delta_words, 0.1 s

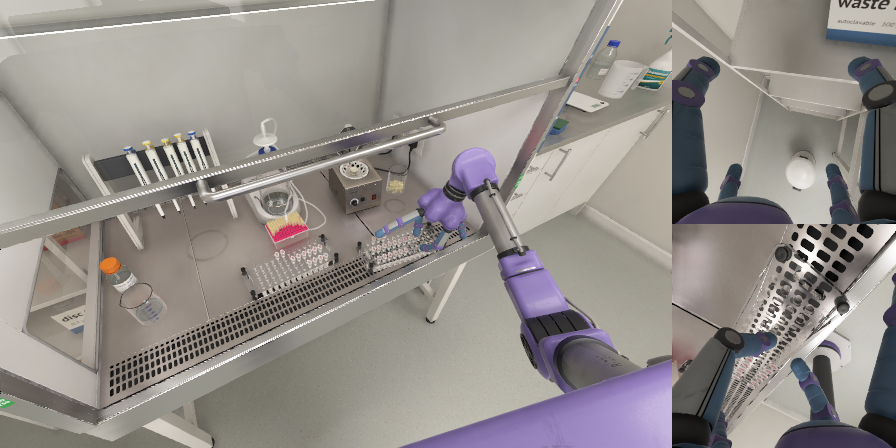R 256 666 586, -26 97 1, 19 6 -98, 33, tips 0 -26 180, 146 0 157, 0 27 179, -146 0 157. L -886 238 243, -52 80 30, 20 -23 95, 195, tips 0 110 179, 110 0 179, 0 -110 179, -110 0 179. Camera 731, 0 72 70, 100 0 0

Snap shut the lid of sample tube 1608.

R left 4 up 5 away 11 tipnear 2 ccw 7 close 7t500503498i500500501m500497499r500500501 L right 0
